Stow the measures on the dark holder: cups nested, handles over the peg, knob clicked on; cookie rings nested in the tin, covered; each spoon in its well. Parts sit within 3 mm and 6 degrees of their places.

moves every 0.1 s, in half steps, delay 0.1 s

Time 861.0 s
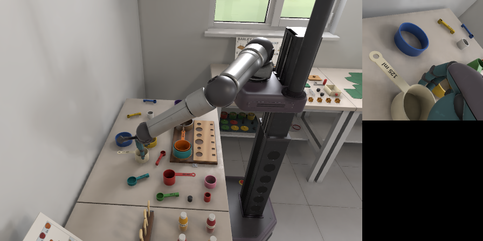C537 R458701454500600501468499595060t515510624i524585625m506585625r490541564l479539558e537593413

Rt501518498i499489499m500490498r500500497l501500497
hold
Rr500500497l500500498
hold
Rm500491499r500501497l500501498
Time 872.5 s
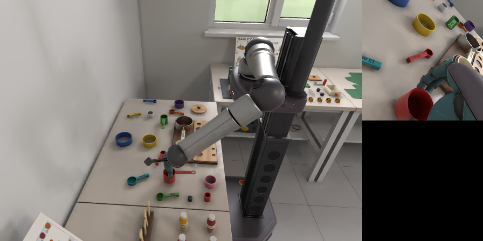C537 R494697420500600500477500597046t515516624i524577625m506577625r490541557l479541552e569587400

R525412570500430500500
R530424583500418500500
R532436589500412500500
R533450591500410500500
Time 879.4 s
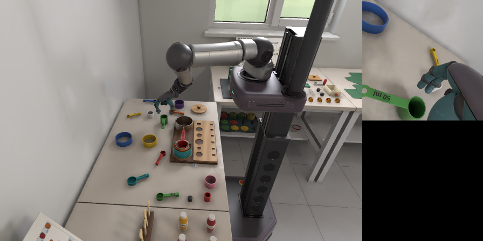C537 R482689523501600499402501521054t515512624i524581626m506582625r490541566l479539560e503582454

R494534521
hold
hold
R501502502
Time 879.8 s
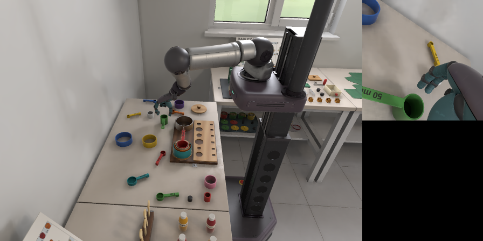C537 R480696528500600500403500524054t515512624i524581626m506582625r490541566l479539560e501587459

R501500502
hold
R503500501
R503508501
R503516501
R503524501e501524497
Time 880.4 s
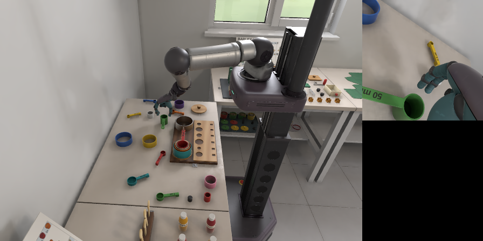C537 R480696528500600500403500524054t515512624i524581626m506582625r490541566l479539560e501588459

R503526501
R503522501
R502516499
R503510501
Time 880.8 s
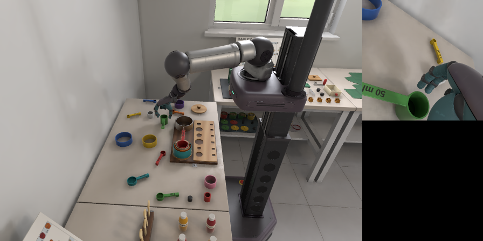C537 R480700528500600500403500524054t515512624i524581626m506582625r490541566l479539560e501591459

hold
hold
Rt500506500i500494500m500494500
Rt500512500i500488500m500488500
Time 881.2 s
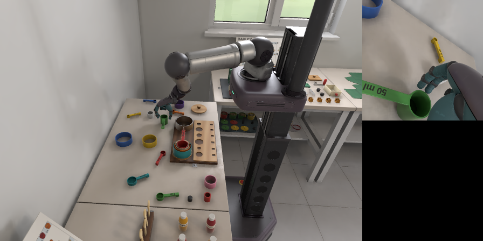C537 R480701528500600500403500524054t515512624i524581626m506582625r490541566l479539560e501592459

Rt500512500i500488500m500488500
Rt500510500i500494500m500493500
Rt500503499i499498499m500499499
Rt501510498i499495499m500497498r500500498l500500498
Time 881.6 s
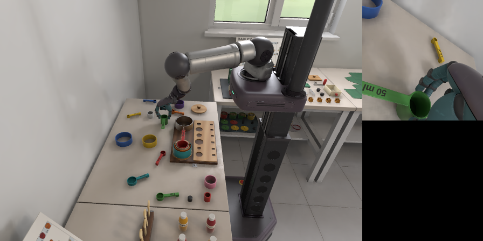C537 R480701528500600500403500524038t515519625i524572626m506572626r490541566l479539560e501592459

Rt502516496i499492498m500493497r500500497
Rt502517496i499491498m500492498l501500497
Rt501518496i499489498m500491498r500500497
Rr500500497l501500498
Rl500500498
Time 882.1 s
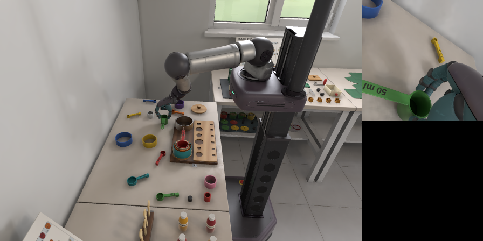C537 R480701528500600500403500524036t515521624i524572625m506572625r490540563l479539557e501592459

Rr500500497l500500498
hold
Rr500501497l500501498
hold
R503496501
R502478499r500501498l500501498
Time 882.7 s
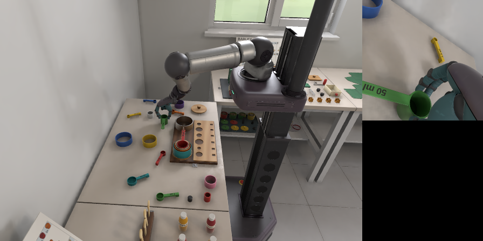C537 R480701528500600500403500524036t515521624i525572626m507572625r490541558l479540553e501593459

R505456496500494500500
R507428483500478500500e503456483
R515408468500458500500t502517496r499501499
R521402452500434500500
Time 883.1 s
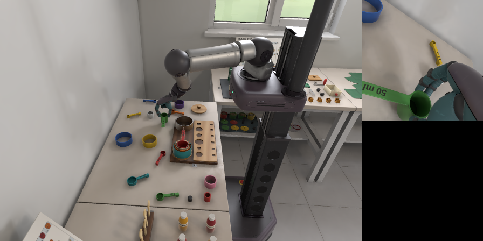C537 R481696527500600500402500521036t515521624i525572626m507572625r490542556l478541551e502589458

R528408439500418500500e509468478
R531422431500406500500e508482480
R534434428500402500500e509498482
R533446426499398498500e509504478
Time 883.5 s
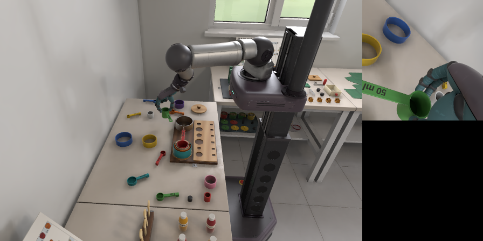C537 R484682519500600501401500484036t515521624i525571626m507572625r489542556l478541551e503583454

R533456426499398498500e511512472
R533464426497398499500e511516472
R533472426497398499500
R533478426497398499500
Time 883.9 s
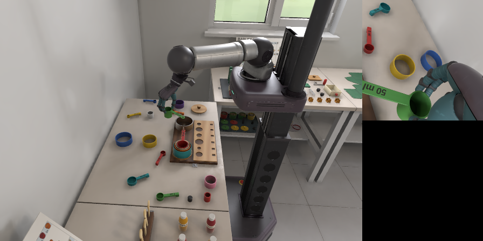C537 R488675508500600501423501437036t515521624i525571626m507572625r489542556l478541551e505584450

R533484426499398498500e514478478
R533490426499398498500e515460472
R533494426499398498500e517448476
R533496426499396498500e524458466
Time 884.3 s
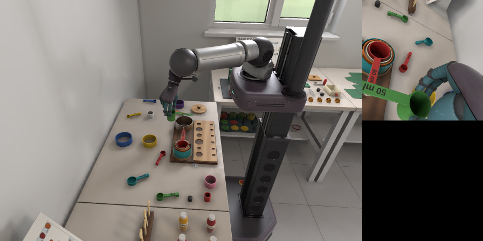C537 R493672496500600501465501406036t515521624i525571626m507572625r489542556l478541551e507583445

R533498426499396498500
R533498426499398498500
R533500426499398498500
R531504427499398498500e559514420
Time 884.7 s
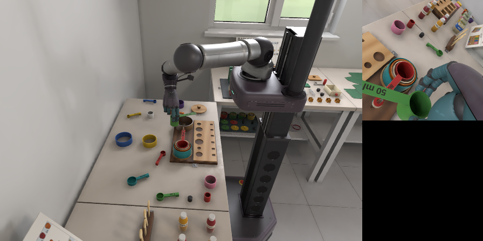C537 R497672486500600501512501401036t515521624i525571626m507572625r489542556l478541551e512578438

R531508427499398498500e565522419
R531514427499398498500e576526414
R532520429499402498500
R530528434500408500500
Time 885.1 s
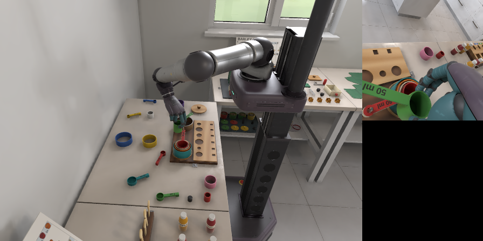C537 R502673474500600501566501425036t515521624i525571626m507572625r489542556l478541551e521580426

R527536442500418500500
R521540456500438500500
R515540471499458498500
R508530485
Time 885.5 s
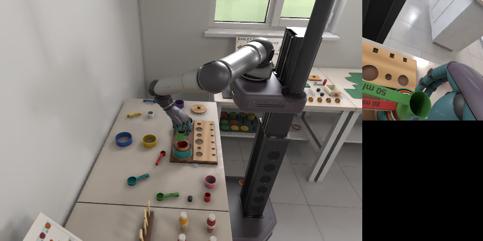C537 R506678464500600501592501461036t515521624i525571626m507572625r489542556l478541551e532584416

R505518493
R504508498500496500500
hold
hold
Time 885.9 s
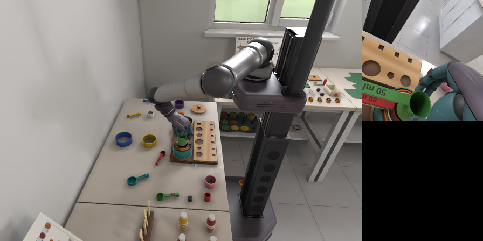C537 R507682462500600500596500470036t515521624i525571626m507572625r489542556l478541551e534586414

hold
R502502504
R502504504
R502512504
R503518501
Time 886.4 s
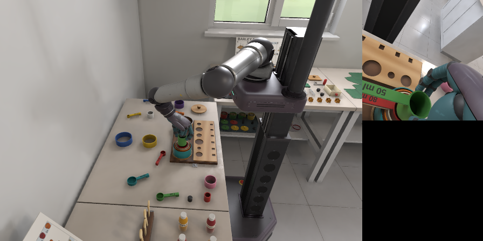C537 R507682462500600501596500471036t515521624i525571626m507572625r489542556l478541551e534586414

R503524501
R503526501e502524499
R503526501
R503526501
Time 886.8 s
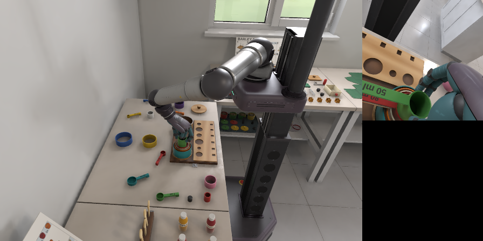C537 R507685462500600501596500471036t515521624i525571626m507572625r489542556l478541551e534589415

R503522501
R502518504
hold
hold
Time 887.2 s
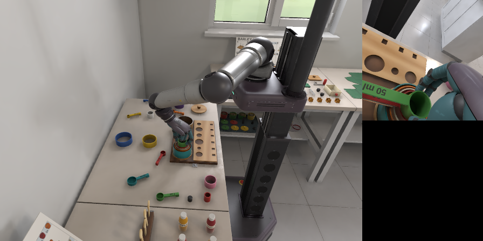C537 R508689462501600501596500471036t515521624i525571626m507572625r489542556l478541551e533592415

hold
hold
R503500501499498503500
R504502500
R504504500
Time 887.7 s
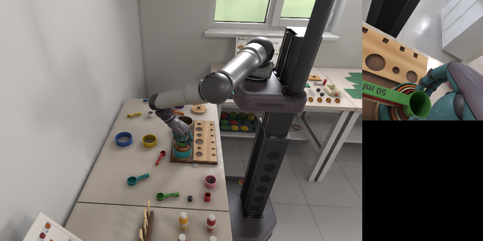C537 R507690462500600501596500471036t515521624i525571626m507572625r489542556l478541551e533592415

R503504501500498500500t502513497i498492498m500494498
Rt500505499i499497499m500498499
Rt500499500i500501500m500501500
Rt500497500i501503500m500504500
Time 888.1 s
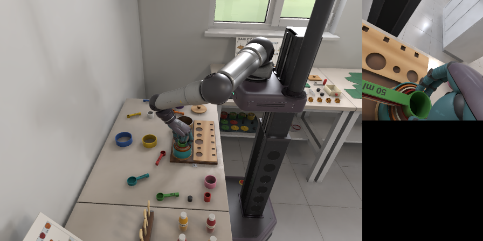C537 R508691462500600501596501472037t515520624i524572625m507572625r489542556l478541551e534592415

Rt500496500i500505500m500505500
Rt500494500i500508500m500508500r500500503l500500503
Rt500496500i499506500m500505500r500499504l500499503
Rt500498500i499503500r500498507l501498506
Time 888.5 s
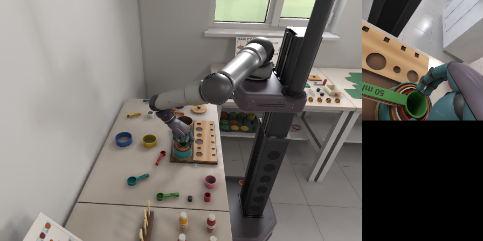C537 R508691462500600501596500472047t515515624i524577626m507577625r489542556l478541552e534593415

Rr500500504l501499503
Ri500499500r500500504l500500503
Rt500501500l500500502
Rr500500502
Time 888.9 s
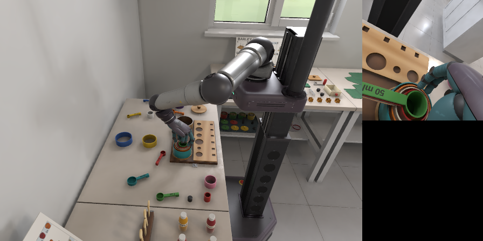C537 R508691462500600501596500472052t515513624i524580626m507580625r490541563l478540557e534593415

Rr500500502
Rl501500501
Rr500499501
R503498501
R503494501
R504488500
R516488497
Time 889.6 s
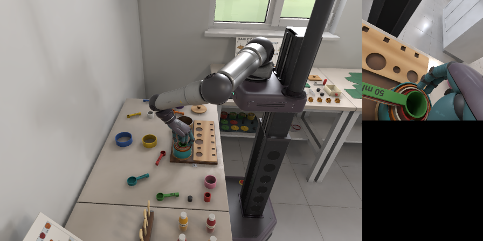C537 R508690462500600501596500472051t515514624i524580626m507580625r490540566l479540559e534592415

R530492494
R542496490
R546500489
R536504491
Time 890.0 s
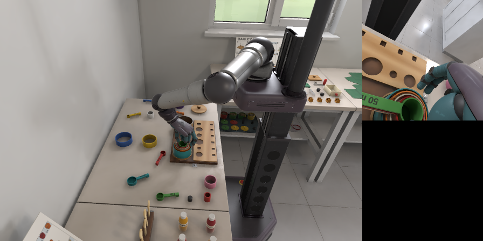C537 R512689460500600501596501472051t515514624i524580626m507580625r490540566l479540559e536591413

R522512496
R509516500
R503518501
R496514502
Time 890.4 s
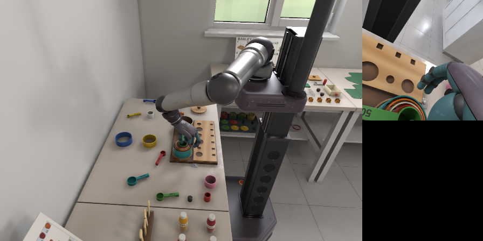C537 R515691459500600501596500472051t515514624i524580626m507580625r490540566l479540559e538591412

R495508503
R493502504
R493500504
hold
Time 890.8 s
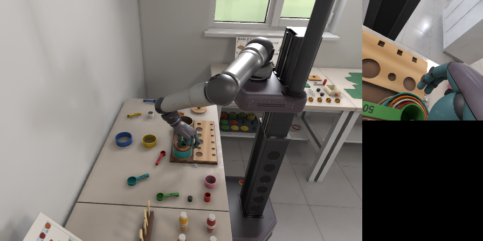C537 R514692460500600501596500472051t515514624i524580626m507580625r490540566l479540559e537592412

R498498501
R503496501
hold
R505496502
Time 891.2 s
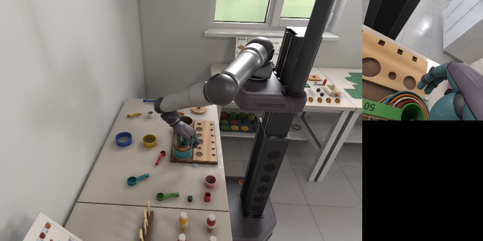C537 R513692460500600501596500472051t515514624i524580626m507580625r490540566l479540559e537592413

hold
hold
R503498501
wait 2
R502480499500502500500e508490494
R503462492500506500500t500505500i500495500m500495500e510478493
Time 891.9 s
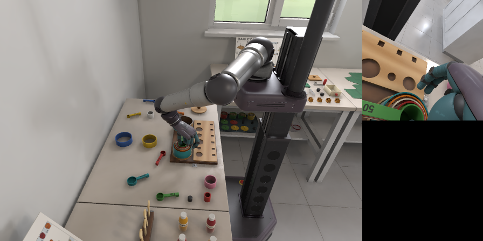C537 R514692459500600501596500472051t515514624i524580626m507580625r490540566l479540559e537592412

R503450465500522500500e519460489
R504454431500542500500i500494500m500495500e521450488
R505470393498564501500t500504500i500494500m500495500e525444488
R508488367498580501500t500504500m500495500e534442483
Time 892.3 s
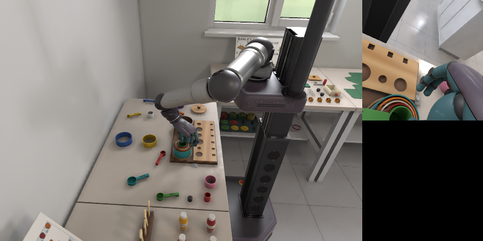C537 R514686455500600501593501464042t515518624i524575626m507575625r490540566l479540559e539587411

R508502353498590501500e539446483
R509512346497592499500i500498500m500499500e546450480
R509520346497594499500t500507499i500496499m500497499r500500499l500500499e550456480
R509528346497592499500t500502500i500499500m500499500r501500500l500499500e553462481
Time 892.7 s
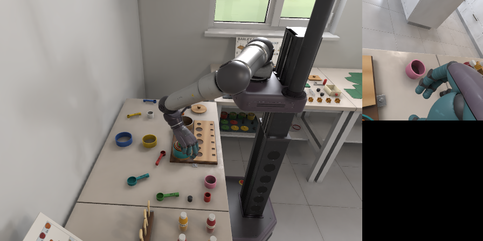C537 R514685437499600501574501433034t515522624i524570626m507571625r490540566l479540559e545579408

R508538349498592501500i500502500m499500500r500500501e554472483
R507546356498588501500t500498500r500500501l500500501e555482480
R507556374498580501500m500501500e547498482
R506562394498566501500t500499500e539516483
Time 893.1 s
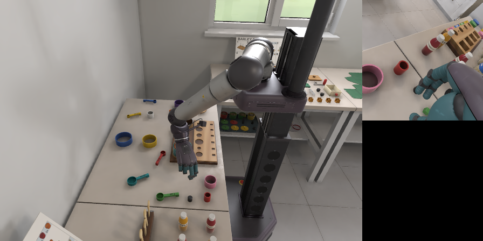C537 R515691411500600501529500404031t515524624i524570625m506570625r490540566l478539559e553574405

R506564426498548501500
R505556455
R503538479499516503500
hold
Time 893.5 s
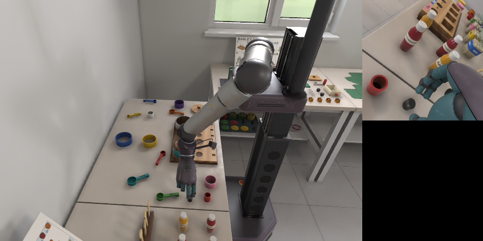C537 R516700397501600500500500400032t515523624i524571625m506570625r490540566l478539560e557577403

hold
R503502501
hold
hold
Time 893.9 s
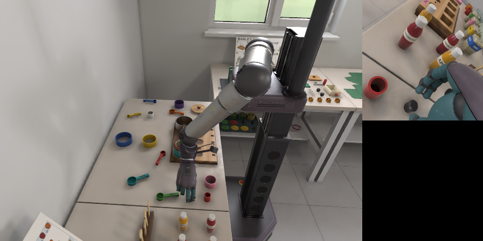C537 R516703396500600500497500400032t515523624i524571625m506570625r490540566l478539560e557578403

R503508501500498500500
R503516501
R503526501
R502528504
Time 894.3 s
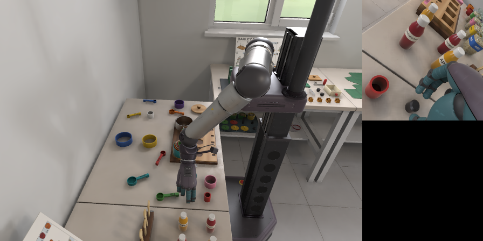C537 R516704396500600500497500400032t515523624i524571625m506570625r490540566l478539560e557579403

R502524504
R501516502
R501508502
hold
